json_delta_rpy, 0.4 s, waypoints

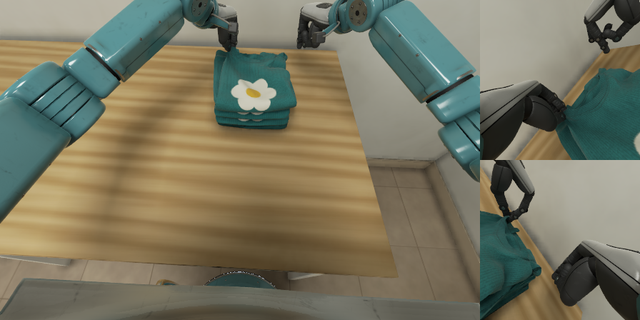R 740 -132 917, 25 12 -96, 89 37 28, 0, tips 21 44 80, 17 47 124, 6 44 74. L 727 59 909, 13 -8 -99, -95 29 -15, 0, tips 13 -49 120, 23 -55 125, 6 -53 124. Base. Camera 168 3 1267, 51 2 -86, 5 -100 0

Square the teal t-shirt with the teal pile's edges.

{"right": {"position": {"x": -33.0, "y": 10.6, "z": 16.7}, "rotation": {"roll": 0.0, "pitch": 1.0, "yaw": -3.1}, "thumb": {"thumb_x": 0.7, "thumb_y": 0.1, "thumb_z": 0.5}, "index": {"index_x": -0.5, "index_y": 1.0, "index_z": 0.7}, "middle": {"middle_x": 0.0, "middle_y": 0.0, "middle_z": -0.1}}, "left": {"thumb": {"thumb_x": 7.1, "thumb_y": -27.1, "thumb_z": -16.3}, "index": {"index_x": -4.2, "index_y": 26.7, "index_z": -14.1}, "middle": {"middle_x": -1.1, "middle_y": 9.7, "middle_z": -5.9}}, "base": {"forward": -0.2, "left": 0.0, "turn_left": 0.0}}
